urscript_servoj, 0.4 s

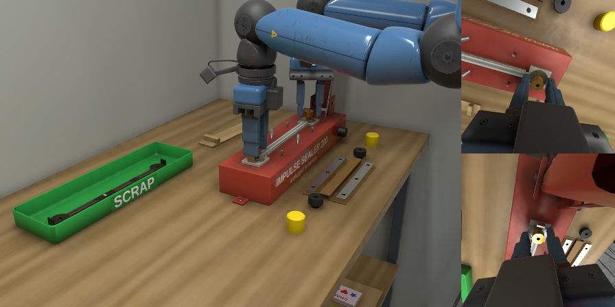R joints -17 19 78 0 -97 80, 531 -76 93, 0 0 -100, -89 -46 0, 29. L joints -5 15 84 0 -99 -166, 527 174 92, 0 0 -100, -15 99 0, 30. Torso joints 801. Camera 122 881 428, 50 -77 -40, -84 -54 -1
servoj([-0.2991, 0.3315, 1.3609, 0.0034, -1.6953, 1.3961]) # right
rq_move(175) # right
servoj([-0.0919, 0.2605, 1.4619, 0.0014, -1.7218, -2.8979]) # left
rq_move(175) # left
set_torso([0.801])

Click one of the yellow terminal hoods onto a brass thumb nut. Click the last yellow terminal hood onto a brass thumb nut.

servoj([-0.3003, 0.3299, 1.3899, 0.0034, -1.7221, 1.4010]) # right
servoj([-0.0917, 0.2612, 1.4730, 0.0010, -1.7330, -2.8980]) # left
